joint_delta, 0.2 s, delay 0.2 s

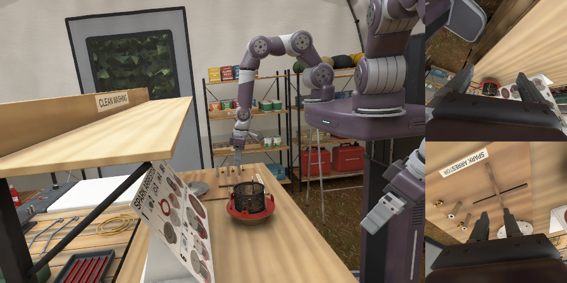R joints 2 30 48 92 5 -2 5, 428 -200 900, 20 -1 -98, 20 98 3, 34. L joints 74 24 47 88 29 46 -159, 212 436 968, 24 -43 -87, 86 50 -1, 94. Torso joints 819. Base. Camera 554 886 1271, -2 -97 -23, -99 5 -10

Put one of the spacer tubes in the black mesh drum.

R627608367513450587563500 L500501500499500500500500 B500500500
